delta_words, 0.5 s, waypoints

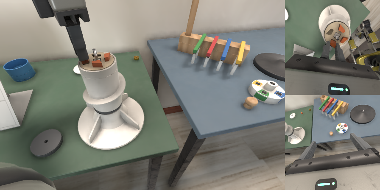R 418 92 153, -21 65 73, 96 0 28, 110. L -135 151 285, 0 100 0, 53 0 -85, 18. Base. Head 23 45. Camera 410, 0 71 71, 100 0 0

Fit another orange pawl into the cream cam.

R right 0 ccw 1 L down 14 close 3 B500500500
